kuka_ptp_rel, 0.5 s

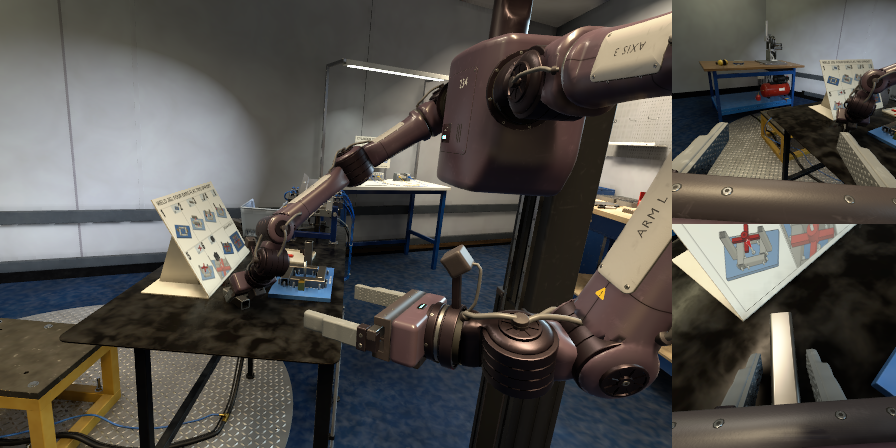R joints 55 4 -95 42 -46 -64 -17, 609 -151 24, 49 -55 -68, -74 -67 0, 44. L joints -1 94 -80 109 67 29 -112, 366 348 249, 83 -56 -7, -56 -83 -4, 110. Torso joints 857. Base. Camera 401 795 462, -4 -97 -23, -100 3 7

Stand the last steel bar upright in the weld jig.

R: PTP_REL {A1 0.14, A2 0.29, A3 0.45, A4 0.67, A5 -0.70, A6 -0.48, A7 0.25}
R: GRIP(0.0)
